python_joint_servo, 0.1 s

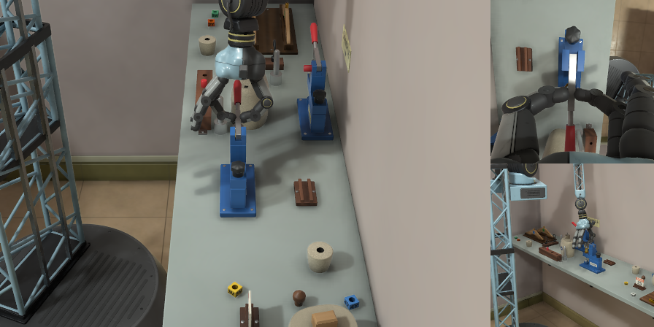R joints -38 67 -14 123 51 -5 138, 497 98 169, 8 -30 -95, -92 -38 5, 6, tips 0 -17 157, 30 95 176, 0 13 160, -30 99 175. Torso joints 863. Base. Camera 1033 -1218 1136, -29 74 -61, 93 37 1
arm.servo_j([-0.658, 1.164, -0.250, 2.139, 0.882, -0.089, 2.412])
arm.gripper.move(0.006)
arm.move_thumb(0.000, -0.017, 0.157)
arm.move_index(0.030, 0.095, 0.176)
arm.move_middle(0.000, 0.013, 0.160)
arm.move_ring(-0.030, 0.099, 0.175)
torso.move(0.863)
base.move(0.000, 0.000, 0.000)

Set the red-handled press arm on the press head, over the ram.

arm.servo_j([-0.654, 1.164, -0.251, 2.138, 0.885, -0.086, 2.413])
arm.gripper.move(0.000)
arm.move_thumb(0.000, -0.016, 0.157)
arm.move_middle(0.000, 0.010, 0.159)
arm.move_ring(-0.030, 0.098, 0.175)
base.move(0.000, 0.000, 0.001)
